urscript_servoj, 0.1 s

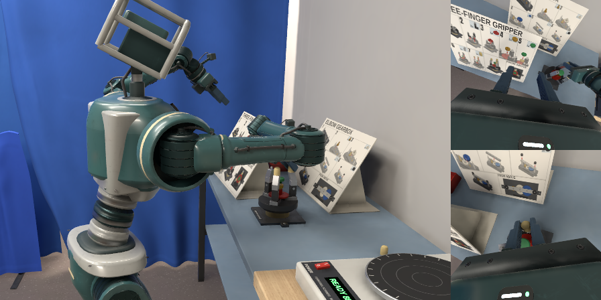R joints 91 17 -92 99 -134 77 79, 560 19 174, 71 11 -70, 16 -99 0, 19. L joints 117 75 -79 125 -93 82 43, 440 279 366, 70 -13 -70, -17 -99 1, 50. Torso joints 400. Base. Camera -377 -1155 580, 49 84 -23, 87 -50 3
servoj([1.5831, 0.2884, -1.6037, 1.7199, -2.3405, 1.3379, 1.3750]) # right
rq_move(212) # right
servoj([2.0387, 1.3004, -1.3703, 2.1779, -1.6162, 1.4360, 0.7558]) # left
rq_move(140) # left
set_torso([0.400])
set_base([0.000, 0.000, 0.0000])

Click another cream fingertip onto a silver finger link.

servoj([1.5664, 0.2841, -1.6149, 1.7043, -2.3395, 1.3247, 1.3713]) # right
rq_move(255) # right
servoj([2.0366, 1.2966, -1.3723, 2.1707, -1.6174, 1.4344, 0.7525]) # left
set_base([0.000, 0.000, 0.0001])
